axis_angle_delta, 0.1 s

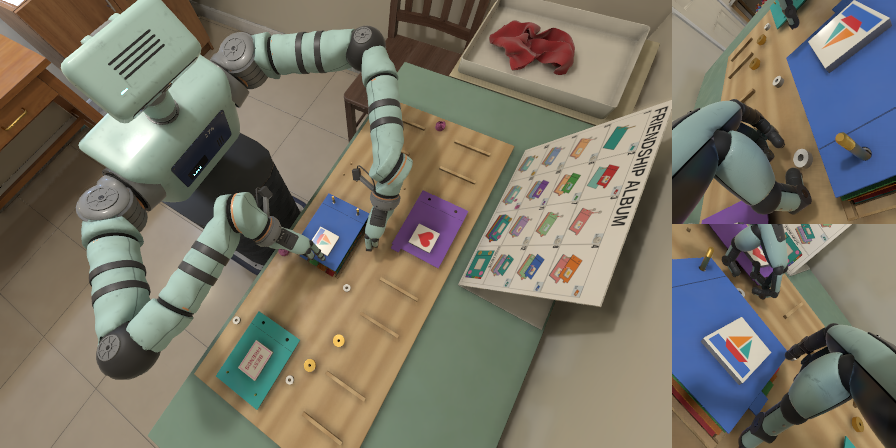R 493 -76 857, 1 1 -100, 99 14 1, 57, tips 13 -9 104, 13 85 105, 5 37 62. L 608 50 809, 0 0 -100, -27 96 0, 15, tips 14 -20 91, 14 -59 92, 5 -37 62. Base. Camera 739 -164 1551, -29 24 -93, 84 53 -13

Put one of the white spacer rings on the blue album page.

right position: -0.9 -3.1 0.3; rotation: -0.01 0.02 1.00 3.5; gripper: 3.5; thumb: 0.0 1.2 -0.6; index: 0.0 -1.2 -0.9; middle: 0.0 0.0 0.0
left position: -0.2 -0.2 -1.3; gripper: 1.6; thumb: 0.0 0.0 0.0; index: 0.0 0.1 0.0; middle: 0.0 0.0 0.0
base: 0.0 0.0 0.0
